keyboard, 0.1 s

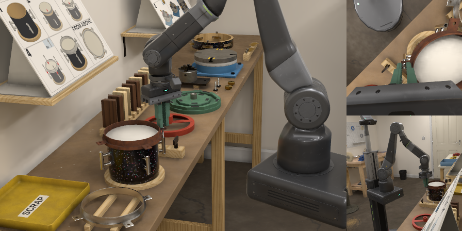R -51 626 1593, 0 100 0, -81 0 -58, 10. Base. Camera 1618, -1 36 93, 100 3 0

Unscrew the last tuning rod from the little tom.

> a1 f1 e2 z9
